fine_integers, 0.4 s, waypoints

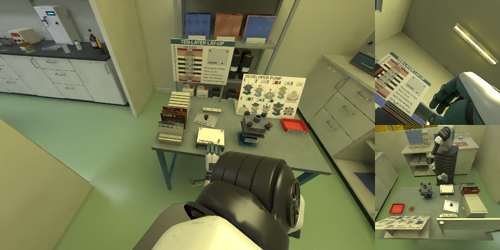R 208 -484 89, 49 -86 -10, 13 -4 99, 5, tips 16 37 124, 22 57 126, 5 56 125, -13 56 121, -27 55 109. Base. Head -52 46. Camera 39 -69 706, 43 -54 -72, -78 -62 0
20838,-48395,8915,16050,5032,3257,481,1553,3694,12372,2176,5716,12573,472,5636,12487,-1254,5582,12088,-2712,5489,10904,0,0,0,-9016,7987

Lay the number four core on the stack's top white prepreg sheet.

26000,-46861,13915,18106,4769,2803,677,1554,3591,12451,2077,5832,12571,473,5654,12517,-1254,5822,12186,-2712,5990,10904,14,-32,7,-9010,7985
